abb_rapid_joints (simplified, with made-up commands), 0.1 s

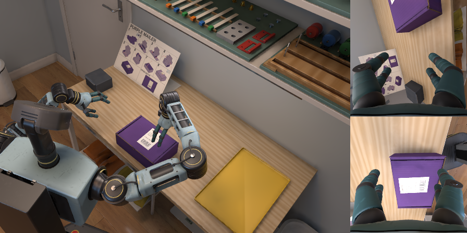R joints 113 56 -106 99 -77 91 63, 485 -265 951, 1 1 -100, -93 37 -1, 112, tips 19 -66 131, 19 66 131, -19 66 131, -19 -66 131. L joints 35 32 -24 124 51 -85 7, 512 89 960, 55 -50 -67, -49 45 -74, 79, tips 18 48 131, 19 -48 131, -19 -47 131, -19 48 131. Torso joints 608. Base. Camera -375 -522 2031, 66 17 -73, 34 -94 8
T_ROB_R: MoveAbsJ [113.2,55.8,-105.8,99.2,-76.9,90.9,63.4], v10, fine, tool0;
T_ROB_R: g_MoveTo 111.7;
T_ROB_R: Set_thumb [18.6,-65.9,131.1];
T_ROB_R: Set_index [18.6,65.9,130.9];
T_ROB_R: Set_middle [-18.6,66.5,131.0];
T_ROB_R: Set_ring [-18.6,-66.4,131.0];
T_ROB_L: MoveAbsJ [34.8,31.9,-24.3,124.3,51.0,-85.0,7.3], v10, fine, tool0;
T_ROB_L: g_MoveTo 79.4;
T_ROB_L: Set_thumb [18.3,47.9,131.1];
T_ROB_L: Set_index [18.6,-47.7,131.0];
T_ROB_L: Set_middle [-18.6,-47.4,131.4];
T_ROB_L: Set_ring [-18.6,48.2,131.1];
Set_torso [607.6];
Set_base [0.0,0.0,0.0];

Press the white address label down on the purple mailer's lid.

T_ROB_R: MoveAbsJ [117.4,68.5,-105.9,104.3,-78.0,96.7,56.8], v600, fine, tool0;
T_ROB_R: g_MoveTo 111.4;
T_ROB_R: Set_thumb [18.6,-66.0,130.8];
T_ROB_R: Set_index [18.6,66.7,130.7];
T_ROB_R: Set_middle [-18.6,66.4,131.0];
T_ROB_R: Set_ring [-18.6,-66.3,131.1];
T_ROB_L: MoveAbsJ [34.8,31.8,-24.3,124.3,50.9,-85.1,7.4], v10, fine, tool0;
T_ROB_L: g_MoveTo 79.8;
T_ROB_L: Set_thumb [18.3,48.1,131.1];
T_ROB_L: Set_index [18.6,-48.2,131.6];
T_ROB_L: Set_middle [-18.6,-47.8,131.4];
T_ROB_L: Set_ring [-18.6,48.4,130.9];
